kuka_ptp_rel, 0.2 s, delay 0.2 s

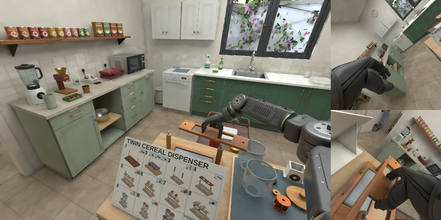R joints 98 71 -107 60 125 -58 -52, 556 -519 234, 0 0 -100, 86 51 0, 60, tips 12 5 105, 20 78 106, 5 78 105, -9 36 47, -18 35 43. L joints 115 73 -92 96 102 -52 -9, 573 328 455, 36 -11 -93, -79 50 -36, 16, tips 13 -25 105, 20 -53 105, 5 -54 106, -8 -34 55, -18 -33 50. Torso joints 851. Base. Head -28 27. Camera 136 -44 670, 78 -41 -46, -47 -88 0

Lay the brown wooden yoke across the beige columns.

R: PTP_REL {A1 0.15, A2 0.18, A3 -0.03, A4 0.36, A5 -0.19, A6 0.06, A7 0.21}
R: GRIP(45.5)
L: PTP_REL {A1 0.03, A2 0.15, A3 0.03, A4 0.09, A5 0.05, A6 -0.03, A7 -0.06}
L: GRIP(16.7)
SET_base({forward 5.0, left -7.8, turn_left 2.39})
